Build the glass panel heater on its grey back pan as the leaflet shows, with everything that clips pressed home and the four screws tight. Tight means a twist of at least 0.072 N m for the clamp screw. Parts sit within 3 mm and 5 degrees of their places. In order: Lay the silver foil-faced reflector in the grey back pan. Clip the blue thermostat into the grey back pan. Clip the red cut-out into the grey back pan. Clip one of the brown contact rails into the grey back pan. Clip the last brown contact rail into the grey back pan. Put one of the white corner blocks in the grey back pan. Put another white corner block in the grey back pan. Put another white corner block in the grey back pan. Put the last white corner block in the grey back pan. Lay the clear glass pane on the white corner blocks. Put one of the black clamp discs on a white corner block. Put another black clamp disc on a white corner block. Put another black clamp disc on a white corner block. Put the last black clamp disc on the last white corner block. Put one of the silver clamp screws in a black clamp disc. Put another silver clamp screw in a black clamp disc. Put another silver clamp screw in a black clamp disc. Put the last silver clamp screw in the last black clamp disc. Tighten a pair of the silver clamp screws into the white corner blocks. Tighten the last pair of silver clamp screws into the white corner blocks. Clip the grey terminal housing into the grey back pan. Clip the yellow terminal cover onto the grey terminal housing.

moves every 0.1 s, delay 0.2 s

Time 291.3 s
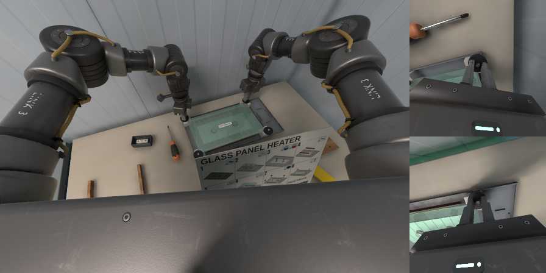C560 R560643390500600500584500555018e580548336 L475643359500600500495500600017e427549331

R500500500500436500500e500499500 L500500500500436500500e499499500
R500500500500436500500e500500500 L501500500500436500500e499502501
R500500500500438500500 L501500500500438500500e500499501
R500500500500444500500 L500500500500444500500
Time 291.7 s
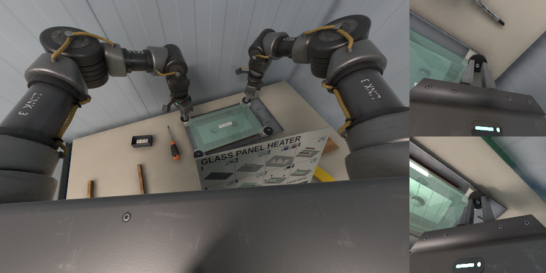C560 R560643390500600500516500599018e580548336 L475643359500600500422500563017e427550331

R500500500500464500500 L500499500500464500500
R500500500500484500482 L500500500500484500483
R500500500500495500500 L500500500500495500500
R500500500500498500500 L500500500500498500500
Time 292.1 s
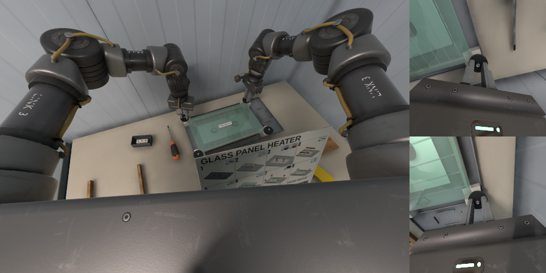C560 R560643390500600500464500593018e579545336 L475643359500600500401500515017e427551331

R500500500500498500500 L500500500500497500500
R500500500500501500500 L500500500500501500500
R500500500500519500500 L500500500500520499500e500493500
R500500500500541500500 L500500500500541500500
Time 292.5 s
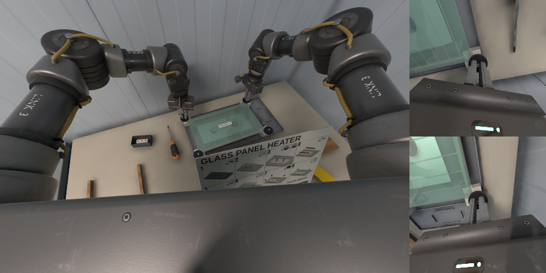C560 R560643390500600500462500592008e579545336 L475643359500600500401500513008e427551331

R500500500500556500500 L500500500500555500500
R500500500500559500500 L500500500500559500500e507484500
R500500500500558500500 L500500500500559500500
R500500500500558500500 L500500500500558500500
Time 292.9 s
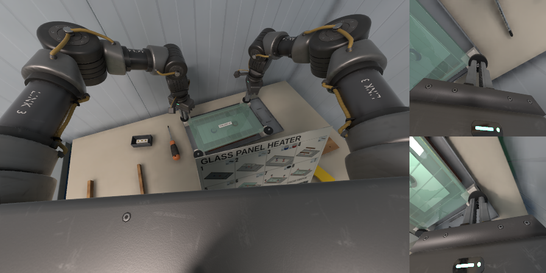C560 R560643390500600500523500597008e580549336 L475643359500600499427501568008e428546331

R500500500500558500500 L499499500500558500500
R500500500500559500500 L499499500500558500500e509485499
R500500500500558500500e500506501 L499499500500558500500
R500500500500559500500 L499499500501559500500e504490499
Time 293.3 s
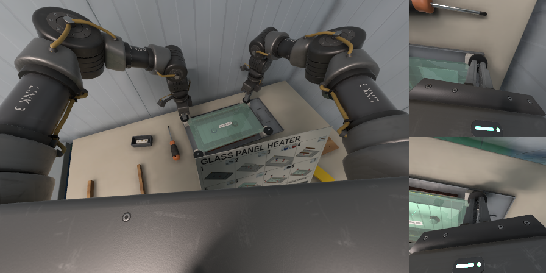C560 R560643390500600500584500554008e580554336 L475643359500600499495501600008e431541330

R500500500500559500500e501499500 L499499500501559500500e501497500
R500500500500559500500 L499499500501559500500e500500500
R500500500500558500500e500497500 L499499501500558500500e500501500
R500500500500559500500 L500499501500559500500
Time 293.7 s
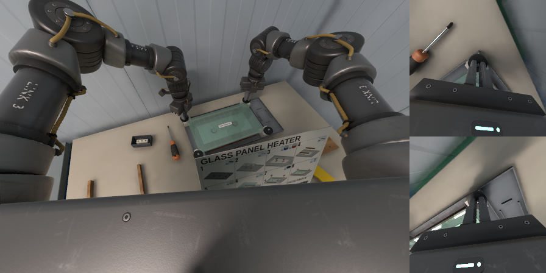C560 R560643390500600500598500481008e581554336 L475643359500600500566500575008e432539330

R500500500500559500500e500499500 L500499501500559500500e500499500
R500500500500559500500e500499500 L500499501501559500500e499500500
R500500500500559500500e500497500 L500499501501558500500e499500500
R500500500500559500500 L500499501501559500500e499500500
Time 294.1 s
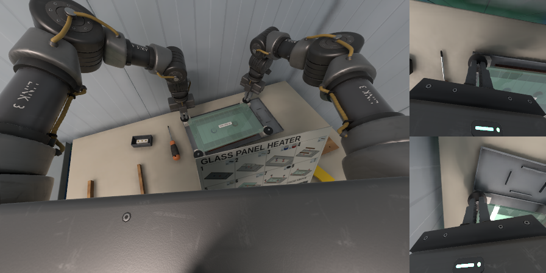C560 R560643390500600500556500417008e581555336 L475643359500600500600500507008e432539330

R500500500500559500500e500501500 L500499501500559500500e500500500
R500500500500559500500e500499500 L500499501500559500500e499500500
R500500500500559500500e500497500 L500499501500559500500e499500500
R500500500500559500500 L500499501500559500500
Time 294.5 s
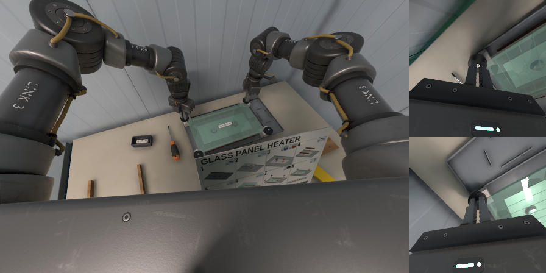C560 R560643390500600500482500402008e581555336 L475643359500600500576500435008e432539330

R500500500500559500500e501501500 L500499501500558500500e498499500
R500500500500560500500e500499500 L501499501500559499500
R500500500500559500500 L501499500500559499500e497501500
R500500500500555500500e500500500 L501499500500556500500e499500500
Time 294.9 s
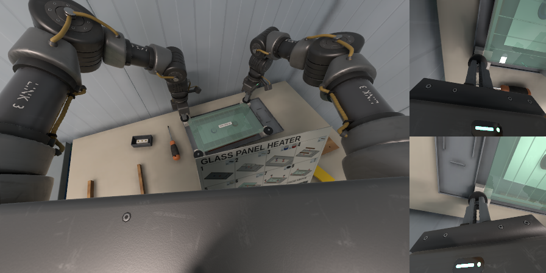C560 R560643390500600500418500442008e581554336 L475643359500600500510500400008e432538330

R500500500500537500500 L501499500500537500500
hold
hold
hold
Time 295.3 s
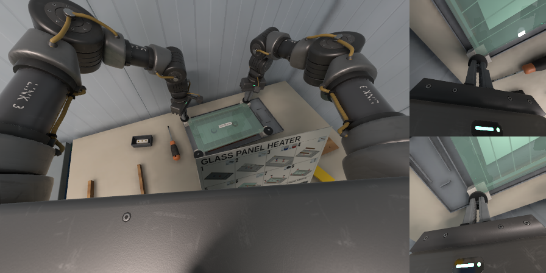C560 R560643390500600500400500490008e581555336 L475643359500600500458500409008e432539330

R500500500500499500510 L501499500500499500510
R500500500500494500509 L501499500500495500509
R500500500500475500500 L501499500500475500500
R500500500500454500500 L500499500500454500500
R500500500500440500500e498486501 L499500500500440500500
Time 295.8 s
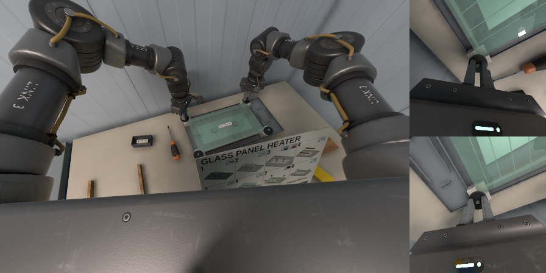C560 R560643390500600500402500480017e581554336 L475643359500600500468500405017e432539330

R499500500500437500500 L499501500500437500500
R500500500500436500500 L499501500500436500500
R500500500500437500500 L500500499500436500500
R501500500500437500500e499496500 L500500500500437500500
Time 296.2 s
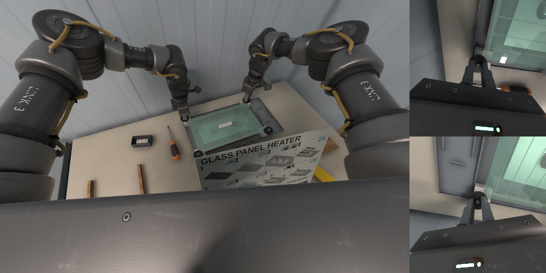C560 R560643390500600500447500415017e580549336 L475643359500600500546500411017e429545331

R500500499500436500500e501501500 L500500500500436500500e496510501
R500500500500437500500e501503500 L499500500500437500500e499505500
R500500500500437500500 L500500500500437501500e502500501
R500500500500437500500e499499500 L500500499500437501500e502500501
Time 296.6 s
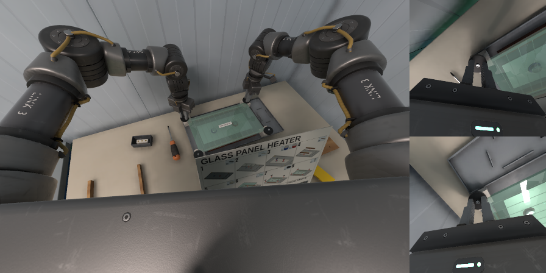C560 R560643390500600500527500404017e580548336 L475643359500600500597500475017e427549331

R500500499500436500500e500502499 L501500499500437500500e501498499
R500500500500436500500 L500500500500436500500e500499500
R500500500500437500500e501501500 L500500500500436500500e501500500
R500500500500436500500e500501500 L500500500500436500500e499502501
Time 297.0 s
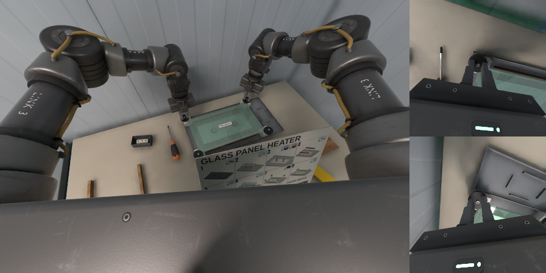C560 R560643390500600500589500455017e579548336 L475643359500600500584500555017e427549331

R500500500500436500500 L500499500500436500500e499501500
R500500500500437500500e500499500 L500500500500437500500e501499501
R500500499500436500500e502501501 L500500500500436500500e499500499
R500500500500437500500e502503500 L500500500500437500500e500497501
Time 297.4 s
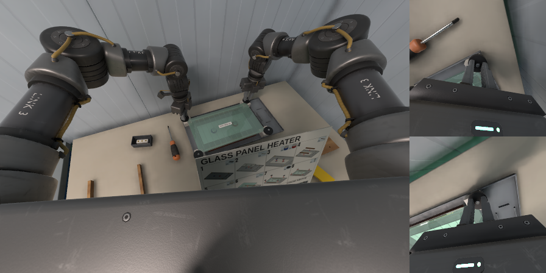C560 R560643390500600500593500537017e579548336 L475643359500600500515500599017e427550331

R500500500500436500500e501502500 L500500500500436500500
R500500500500437500500 L500500500500437500500e499501500
R500500500500436500500e500498500 L500500499500436500500e499504501
R500500500500438500500 L500499500500439500500e500497501
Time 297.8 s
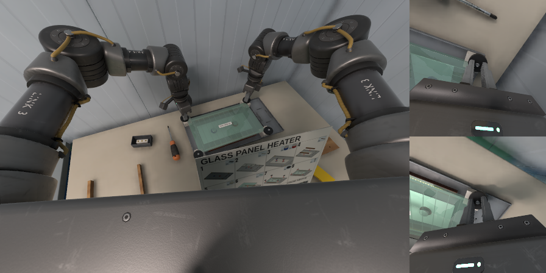C560 R560643390500600500536500593017e580548336 L475643359500600500437500578017e427550331

R500500500500444500500 L501500500500444500500
R501500500500464500500 L500500500500464500500
R500500499500484500483 L500500499500483500483
R500500500500495500500 L499499500500495500500
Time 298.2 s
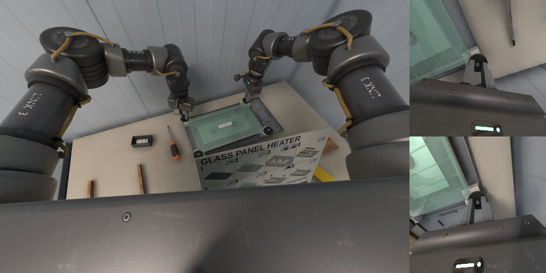C560 R560643390500600500466500594017e579545336 L475643359500600500402500518017e427551331

R500500500500498500500 L500500500500498500500
R500500500500498500500 L500500500500498500500
R500500500500501500500 L500500500500501500500
R500500500500519500500 L500500500500519500500e502492501
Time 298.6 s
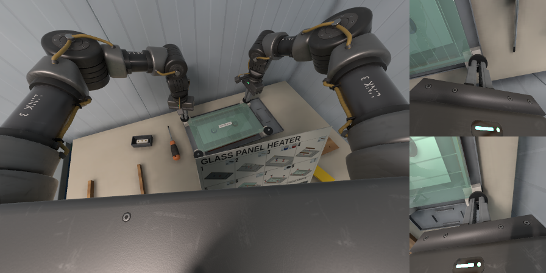C560 R560643390500600500462500592008e579545336 L475643359500600500401500513007e427551331

R500500500500541500500 L500500500500541500500
R500500500500555500500 L500500500500555500500
R500500500500559500500 L500500500500559500500
R500500500500559500500 L500500500500559500500e506485500
